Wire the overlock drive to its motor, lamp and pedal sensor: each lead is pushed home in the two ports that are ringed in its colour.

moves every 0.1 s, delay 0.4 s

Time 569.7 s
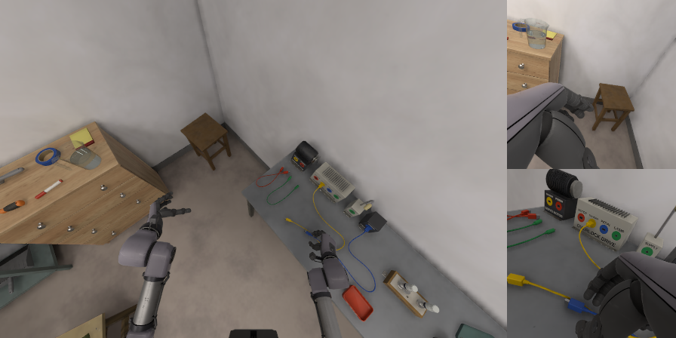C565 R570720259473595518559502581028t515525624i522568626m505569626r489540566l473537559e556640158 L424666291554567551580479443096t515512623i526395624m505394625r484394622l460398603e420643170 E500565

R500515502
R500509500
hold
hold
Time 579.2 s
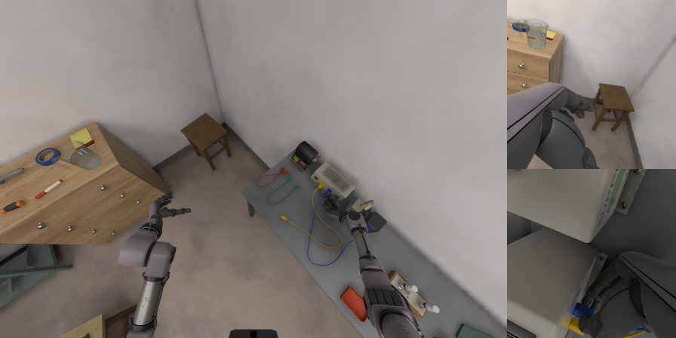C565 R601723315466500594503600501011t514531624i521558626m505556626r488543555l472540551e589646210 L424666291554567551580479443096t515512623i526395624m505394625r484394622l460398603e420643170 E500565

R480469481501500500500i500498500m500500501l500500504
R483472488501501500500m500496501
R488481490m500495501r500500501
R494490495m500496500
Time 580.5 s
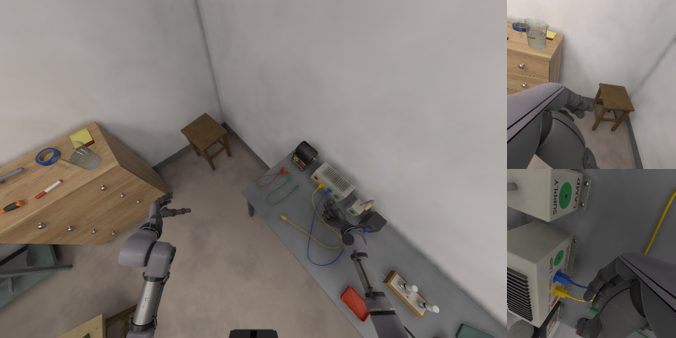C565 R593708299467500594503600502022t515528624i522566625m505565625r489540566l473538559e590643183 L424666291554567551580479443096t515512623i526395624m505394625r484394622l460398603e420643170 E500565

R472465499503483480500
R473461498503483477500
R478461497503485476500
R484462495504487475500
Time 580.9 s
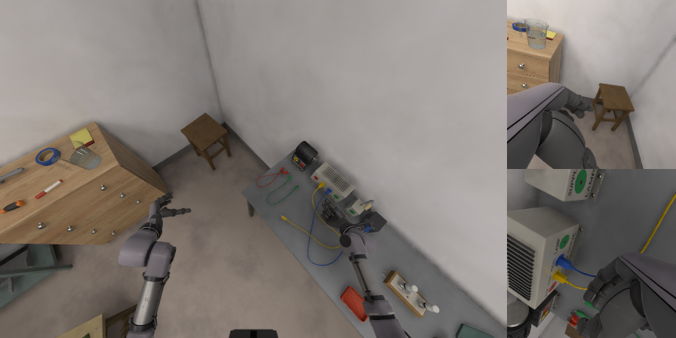C565 R587702299455504589516599504022t515528624i522566625m505565625r489540566l473538559e589642181 L424666291554567551580479443096t515512623i526395624m505394625r484394622l460398603e420643170 E500565

R490461493505489474500
R495460492505492473500
R500460491504495475500
R502462491504498479500
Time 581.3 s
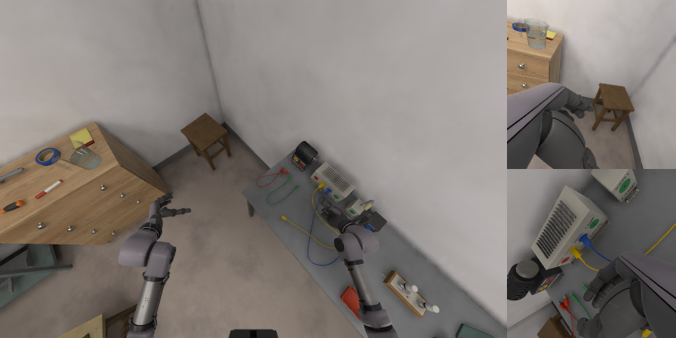C565 R576686297440519577546588514022t515528624i522566625m505565625r489540566l473538559e585642176 L424666291554567551580479443096t515512623i526395624m505394625r484394622l460398603e420643170 E500565

R503471493503499485500
R502481496502499490500
R502490499501500495500
hold
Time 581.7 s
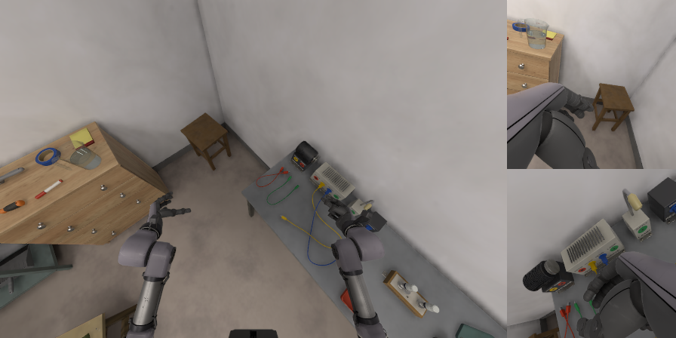C565 R575670293442538572573564525022t515528624i522566625m505565625r489540566l473538559e579643171 L424666291554567551580479443096t515512623i526395624m505394625r484394622l460398603e420643170 E500565

R500500500501500500500
hold
hold
hold
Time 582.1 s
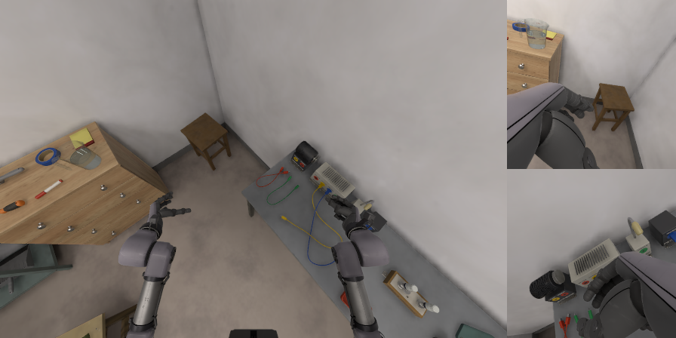C565 R576663292447544573581553526022t515528624i522566625m505565625r489540566l473538559e576643169 L424666291554567551580479443096t515512623i526395624m505394625r484394622l460398603e420643170 E500565

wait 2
Lr501508501l500501501
Lr503538496l504520506
Lr505563470l511551498
Lr504555450l512562471
Lr502529453l508542452
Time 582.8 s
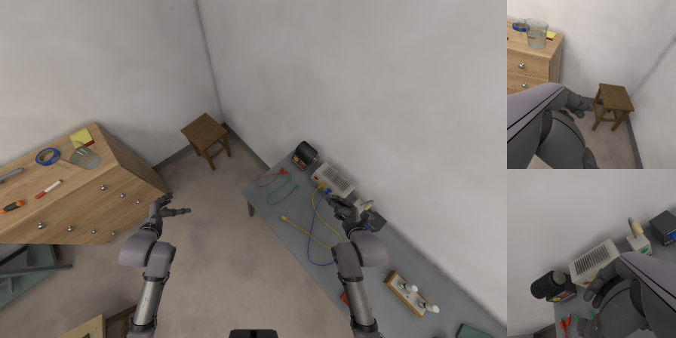C565 R576663292447543573581553527022t515528624i522566625m505565625r489540566l473538559e575643169 L424666291554567551580479443096t515512623i526395624m505394625r484394622l460398603e420643170 E500565

Lr500505472l503516461
hold
Lr500499495l500500495
Ll500499497 B500499498
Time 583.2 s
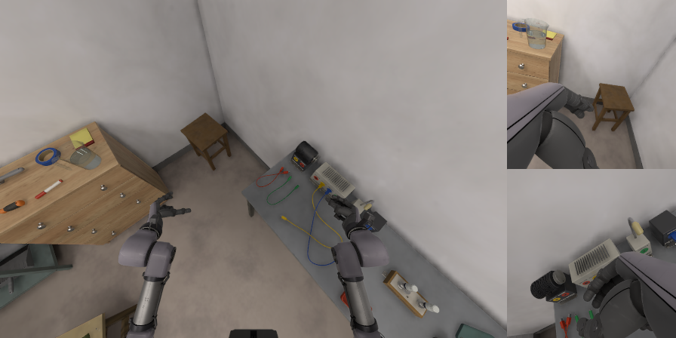C565 R576663292447543573581553527022t515528624i522566625m505565625r489540566l473538559e576643169 L424666291554567551580479443096t515512623i526395624m505394625r489459585l473458591e420643170 E500565

B501495492
R500500500 B503489482
B504483472
B505477463
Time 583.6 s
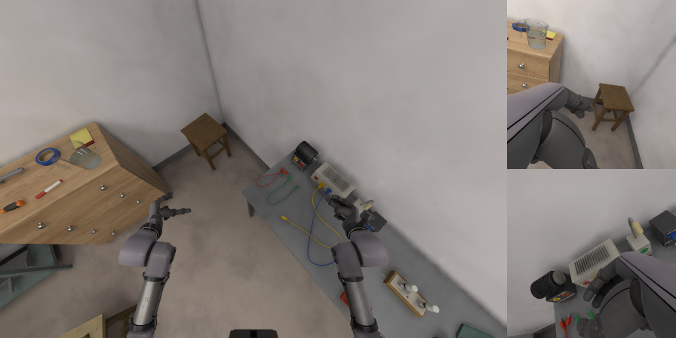C565 R576663292447543573580553527022t515528624i522566625m505565625r489540566l473538559e576643169 L424666291554567551580479443096t515512623i526395624m505394625r489460567l473463562e420643170 E500565

B506472455
B507466446
B507462439
B507458433
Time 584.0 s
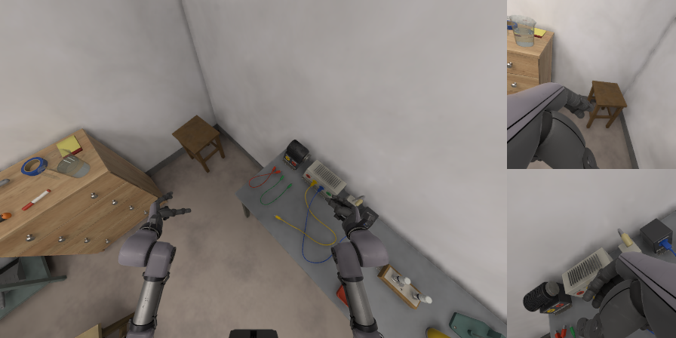C565 R576663292447543573581553527022t515528624i522566625m505565625r489540566l473538559e574643169 L424666291554567551580479443096t515512623i526395624m505394625r489460566l473462560e419643169 E500565

B508455428
B508452424
B509451421
B509449418
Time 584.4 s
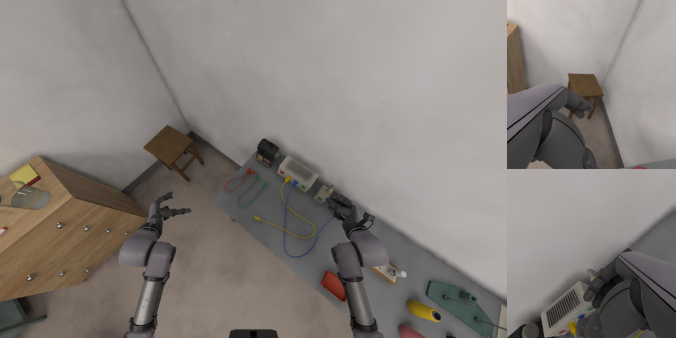C565 R576663292447543573580553527022t515528624i522566625m505565625r489540566l473538559e574643170 L424666291554567551580479443096t515512623i526395624m505394625r489460566l473462560e419643168 E500565

B508449418
B508447416
B509448416
B509450419
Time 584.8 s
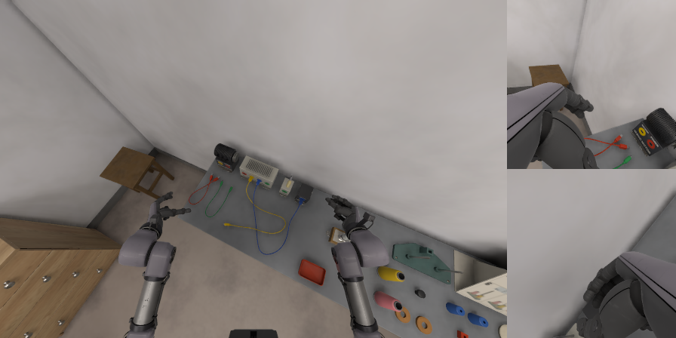C565 R576663292447543573580553527022t515528624i522566625m505565625r489540566l473538559e574643170 L424666291554567551580479443096t515512623i526395624m505394625r489460566l473462560e419643167 E500565

B508453424
B507456430
B507459434
B507463440
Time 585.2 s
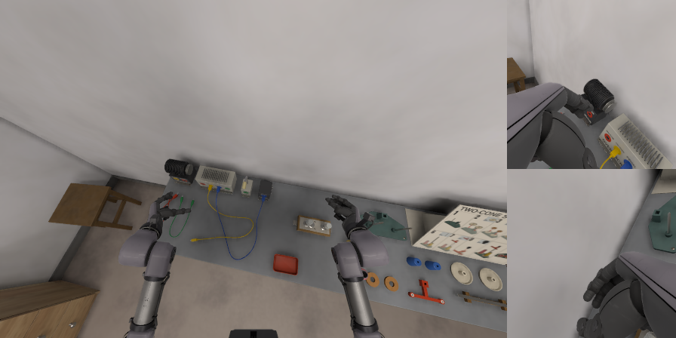C565 R576663292447543573580553527022t515528624i522566625m505565625r489540566l473538559e574642170 L424666291554567551580479443096t515512623i526395624m505394625r489460566l473462560e418643167 E500565

B507468448
B506472456
B505478465
B503484473
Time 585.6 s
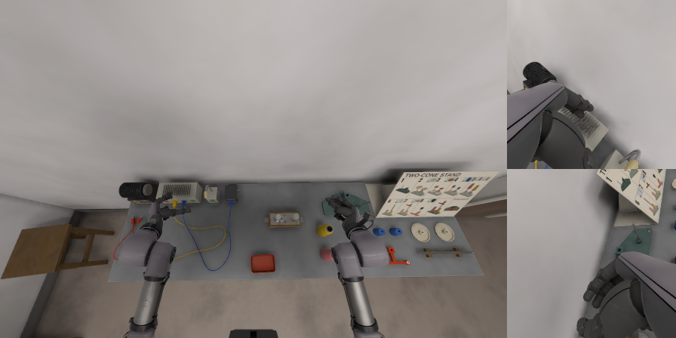C565 R576663292447543573580553527022t515528624i522566625m505565625r489540566l473538559e574642170 L424666291554567551580479443096t515512623i526395624m505394625r489460566l473462560e419643168 E500565

B502490484
B501496493
hold
hold
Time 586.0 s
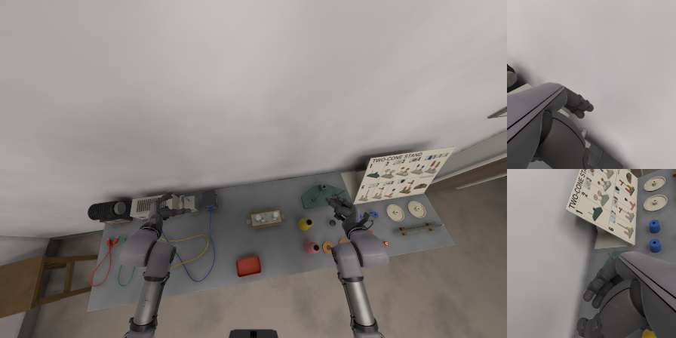C565 R576663292447543573580553527022t515528624i522566625m505565625r489540566l473538559e575643169 L424666291554567551580479443096t515512623i526395624m505394625r489460566l473462560e420643169 E500565

hold
hold
L494504496498498502500t500499500i500501500m500501500
L485510491496495504500t500496501i500504501m500505500
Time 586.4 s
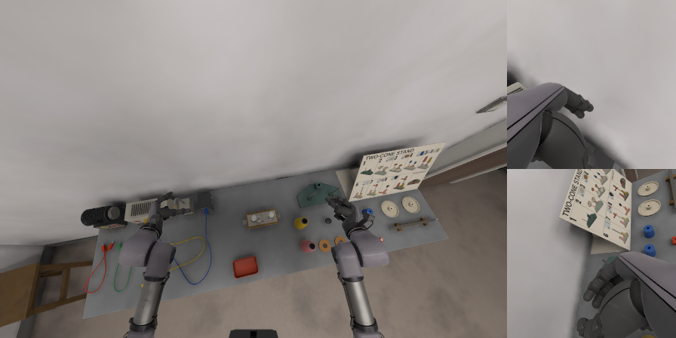C565 R576663292447543573580553527022t515528624i522566625m505565625r489540566l473538559e575643169 L424666291554567551580479443096t515512623i526395624m505394625r489460566l473462560e420643170 E500565

L477516485494492506500t500492501i499508501m500508500
L470521481492490509500t500490501i499510501m500510500
L466524478490488510500t500489500i499511500m500511500
L463525476489487511500t500489500i499510500m500511500
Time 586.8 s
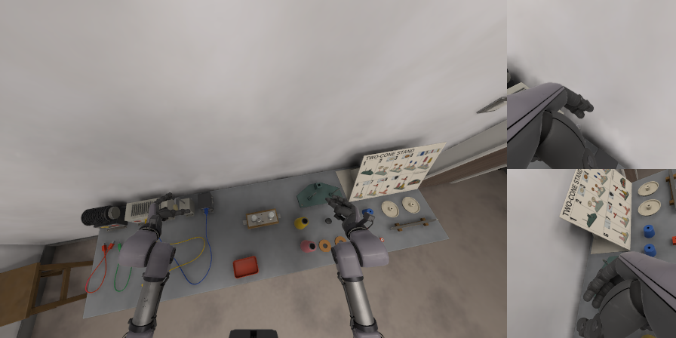C565 R576663292447543573581553527022t515528624i522566625m505565625r489540566l473538559e575643169 L422667290552569551581479445096t515511623i526396625m505394625r489460566l473462560e420642170 E500565

L462527475489487511500t500489500i499510500m500511500
L462528476489487511500t500489500i499510500m500511500
L463527477489487511500t500489500i499511500m500511500
L462527477489487511500t500488500i499511500m500512500
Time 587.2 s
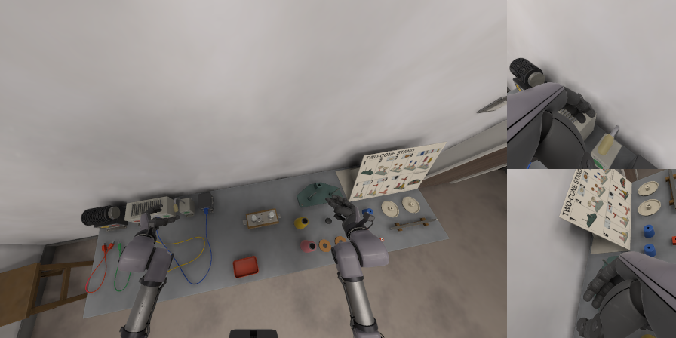C565 R576663292447543573580553527022t515528624i522566625m505565625r489540566l473538559e575643169 L409677281535580548591484461077t515500624i525408626m505407625r489460566l473462560e415639166 E500565

L462527477489487511500t500490500i499511500m500512500
L461528476489486512500t500491500i500505500m500505500
L462528477489487512500t500498500i500505500m500505500
L463529477489487511500t500498500
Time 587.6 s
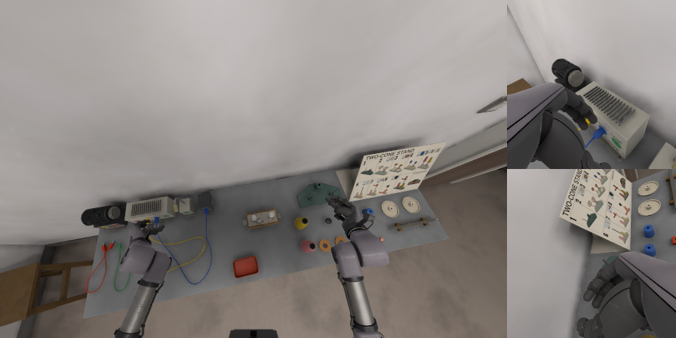C565 R576663292447543573580553527022t515528624i522566625m505565625r489540566l473538559e575643169 L392689271513591539598495480051t515486624i523421626m505420625r489460566l473462560e410636165 E500565

L463531478489487511500i500503500m500502500
L466533480490488510500t501489498i499507498m500505498r500500498l500500498
L473535484492490508500t500498500i500500499m500501500r500501500l500500499
L478536487493492507500i500499500
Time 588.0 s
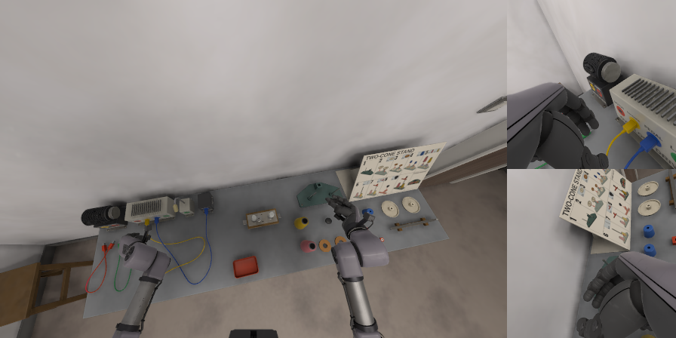C565 R576663292447543573581553527022t515528624i522566625m505565625r489540566l473538559e575643169 L374701260491597525600510499034t515478624i523429626m505429625r489460566l473462560e408637168 E500565

L486529491495495505500m500498501r500500501l500500501
L492519495497496503500
L496509497
L499503499
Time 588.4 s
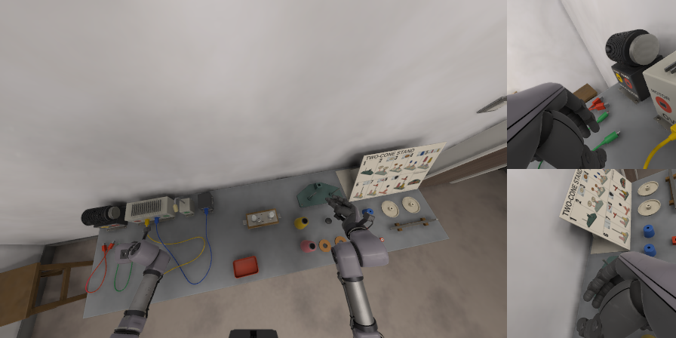C565 R576663292447543573581553527022t515528624i522566625m505565625r489540566l473538559e575643169 L360715252475597509596523512024t516472624i522433625m505433625r489460565l473462559e410641176 E500565

hold
hold
L494502502501500496500
L488503503501501492500
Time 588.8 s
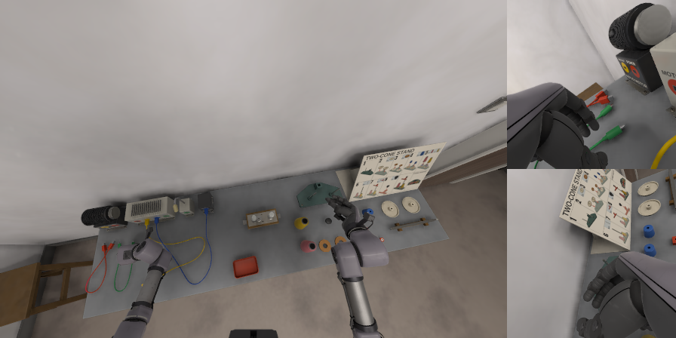C565 R576663292447543573581553527022t515528624i522566625m505565625r489540566l473538559e575643169 L357722250471596504595528516029t515475624i522431625m505431625r489460566l473462560e413645182 E500565

L480504505502501487500
L479507505503501484500
L482510504502501487500
L490514502501500493500
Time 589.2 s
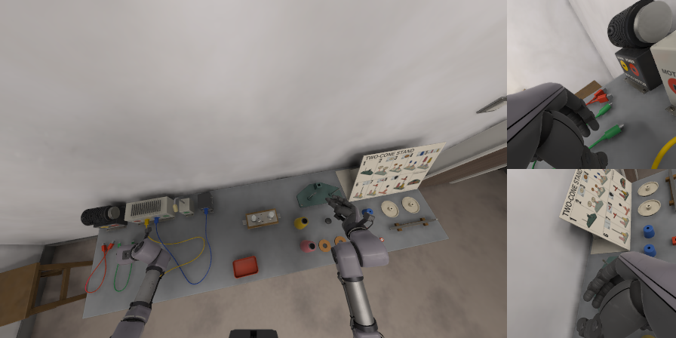C565 R576663292447543573581553527022t515528624i522566625m505565625r489540566l473538559e575643169 L355723250475597505596524516029t515475624i522431625m505431625r489460566l473462560e412644182 E500565

L497515502
L500513501500500499500
L500507500
hold
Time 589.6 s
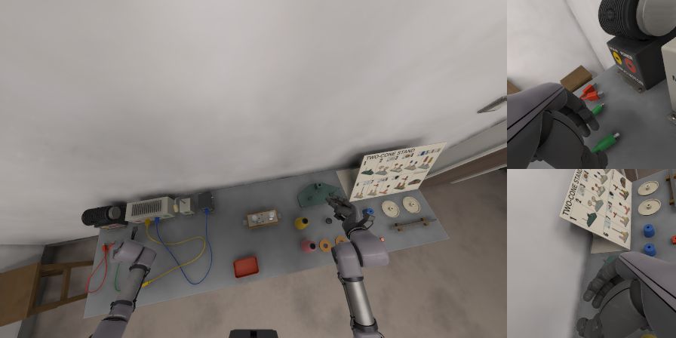C565 R576663292447543573580553527022t515528624i522566625m505565625r489540566l473538559e576643169 L348727252493599508599505515029t515475624i522431625m505431625r489460566l473462560e402640184 E500565

hold
hold
L500502498500499501500t500496500i500504500m500504500
L500502498500498501500t500494500i500505500m500505500
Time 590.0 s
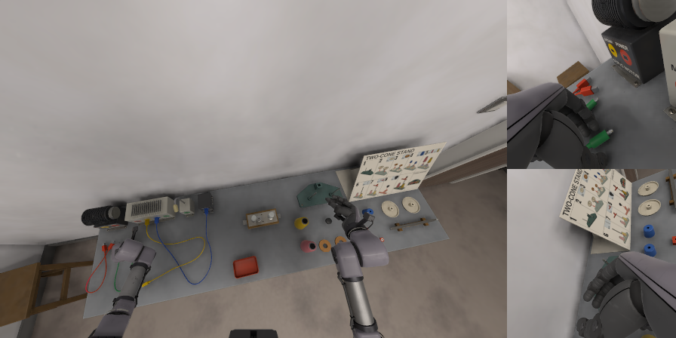C565 R576663292447543573580553527022t515528624i522566625m505565625r489540566l473538559e575643169 L348731252496600508599503515030t515476624i522431625m505431625r489460566l473462560e403641187 E500565

L500502498500497500500i500505500m500505500
Li499505500m500505500
Lt501494500i500505500m500505500
Lt501494500i499505500m500505500
Lt500494500i499506500m500505500
L500503498t501492499i499506500m500505500
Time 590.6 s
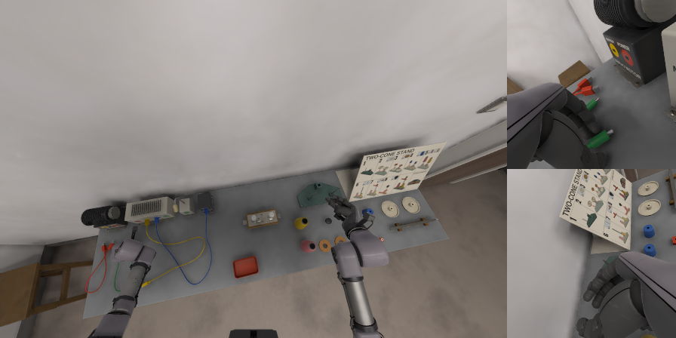C565 R576663292447543573581553527022t515528624i522566625m505565625r489540566l473538559e575643169 L348730252496600509598503517024t514475625i522436625m505436625r489460566l473462560e403641187 E500565

Lt501491499i499506500m500505500
Lt501491499i499506500m500505500
Lt500497499i500502499m500503500
Lt502483494i499509496m500506496r500500499l500500499
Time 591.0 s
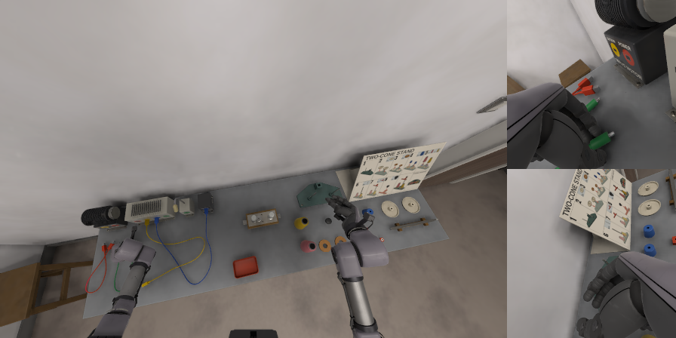C565 R576663292447543573581553527022t515528624i522566625m505565625r489540566l473538559e575643169 L348730252496600509598503518016t514472625i521441626m505441625r489460566l473462560e403641187 E500565

Lt503469488i499515493m500512493r500500497l500500497
Lt505460480i498520490m500516490
Lt505462481m500515491r500500497
Lt506462481i498521490m500516491r500500497l500500498
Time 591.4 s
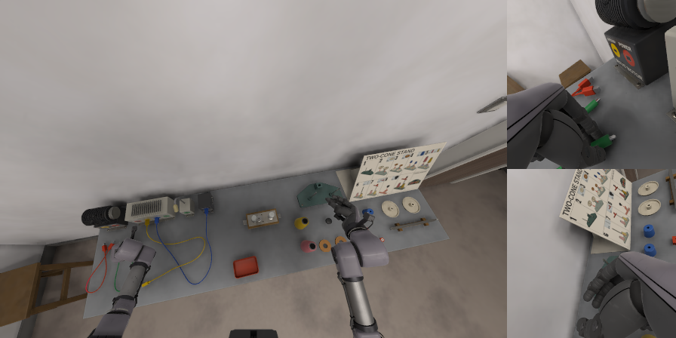C565 R576663292447543573580553527022t515528624i522566625m505565625r489540566l473538559e575643169 L348730252495600509598503518009t515469625i521446627m505446626r489460566l473462560e403641188 E500565

L500500498l500500498
L500493498500499500500t506462481m500517490r500500497l500500498
L500483498501499498500i498522490m500518490r500499497l500500498
L500468500502499496500
